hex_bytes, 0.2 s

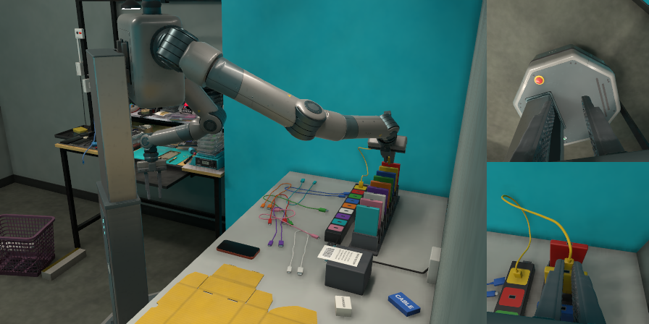R 559 589 1629, 32 68 66, 90 0 -44, 12. L -414 869 1905, 6 97 -23, 97 0 26, 40. Base. Camera 1605, 0 35 94, 100 0 0

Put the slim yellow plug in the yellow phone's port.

7D9800824800800800FFF800800800800800800AF5800800800
